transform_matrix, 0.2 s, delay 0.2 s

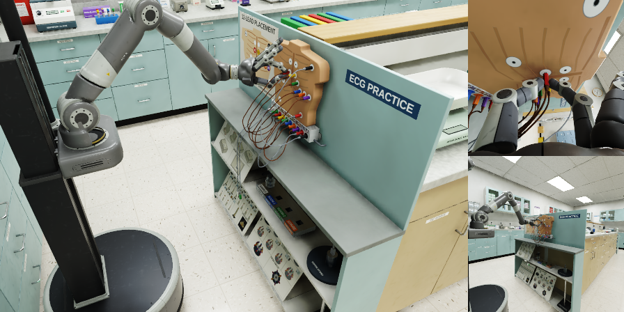R 826 -4 1074, 86 -51 0, -11 -17 98, 5, tips 0 -15 175, 30 125 157, 0 13 178, -30 124 157. Base. Camera 135 -1157 1580, 32 77 -56, 92 -39 -2
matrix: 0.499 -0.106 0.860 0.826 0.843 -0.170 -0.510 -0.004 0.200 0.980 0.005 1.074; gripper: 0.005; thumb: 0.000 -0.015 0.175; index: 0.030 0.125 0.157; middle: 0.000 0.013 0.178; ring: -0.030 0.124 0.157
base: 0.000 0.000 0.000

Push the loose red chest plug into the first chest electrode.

matrix: 0.497 -0.106 0.861 0.838 0.844 -0.170 -0.508 -0.004 0.201 0.980 0.005 1.074; gripper: 0.000; thumb: 0.000 0.011 0.162; index: 0.030 0.126 0.156; middle: 0.000 -0.030 0.151
